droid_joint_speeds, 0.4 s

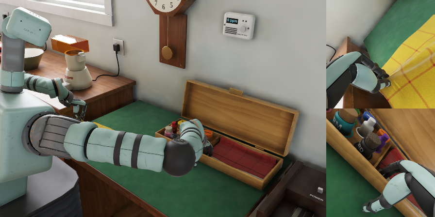R joints 66 78 -65 98 70 -53 63, 601 -340 19, 0 0 -100, 100 3 0, 70, tips 12 -2 104, 18 80 106, 3 80 106. L joints 51 73 -46 145 71 -105 114, 427 209 67, 0 0 -100, -100 -2 0, 0, tips 13 -28 104, 18 -40 105, 3 -38 105. Torso joints 154. Base. Camera -225 -896 733, 66 61 -45, 68 -73 0

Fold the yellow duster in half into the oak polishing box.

[0.02, -0.04, 0.00, -0.07, 0.03, 0.00, -0.05, 0.14, 0.000, 0.000, 0.000, 0.000, 0.000, 0.000, 0.000, 0.000, 0.000, 0.00, 0.00, 0.00, 0.00, 0.00, 0.00, 0.00, 1.00, 0.000, 0.000, 0.000, 0.000, 0.000, 0.000, 0.000, 0.000, 0.000, 0.000, 0.000, 0.000, 0.000]
